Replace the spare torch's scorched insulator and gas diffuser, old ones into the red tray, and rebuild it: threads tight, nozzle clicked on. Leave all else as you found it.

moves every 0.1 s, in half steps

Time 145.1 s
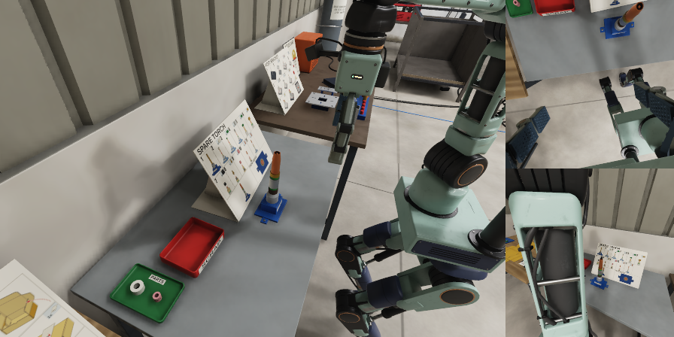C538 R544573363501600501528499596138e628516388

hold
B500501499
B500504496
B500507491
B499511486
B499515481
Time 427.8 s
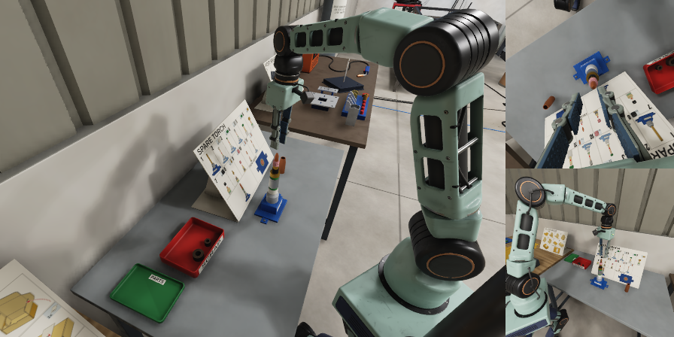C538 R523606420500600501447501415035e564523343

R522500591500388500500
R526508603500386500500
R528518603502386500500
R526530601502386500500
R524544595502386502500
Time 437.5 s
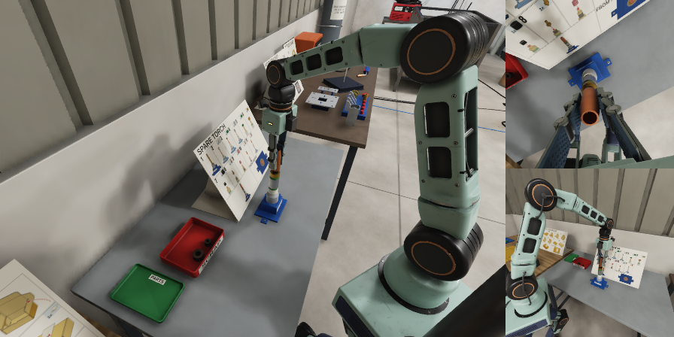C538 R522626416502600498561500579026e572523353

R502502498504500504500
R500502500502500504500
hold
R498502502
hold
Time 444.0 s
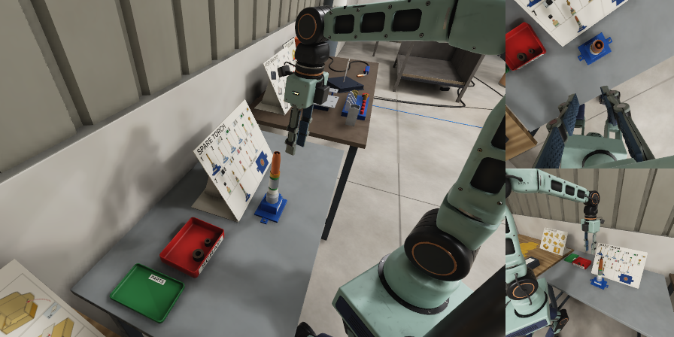C538 R531595395500600500561500579042e592516331

done
